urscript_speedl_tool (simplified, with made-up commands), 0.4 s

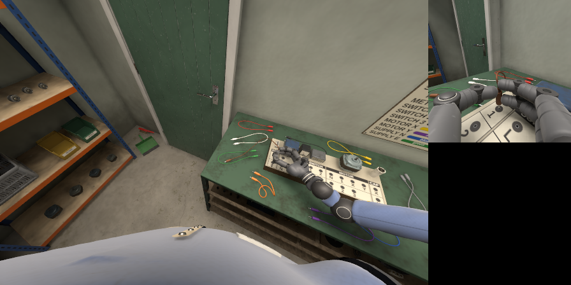R 352 652 455, -42 14 90, 91 8 41, 2, tips 0 -15 159, 15 6 161, -15 14 160. Base. Camera 753, 0 79 62, 100 1 0

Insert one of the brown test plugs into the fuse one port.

speedl(in_tool([-0.018, 0.001, 0.018, 0.01, 0.02, 0.02]), a=5)
rq_move(255)
set_thumb([0.000, 0.000, 0.000])
set_index([0.000, 0.000, 0.000])
set_middle([0.000, 0.000, 0.000])
set_base([0.000, 0.000, 0.000])
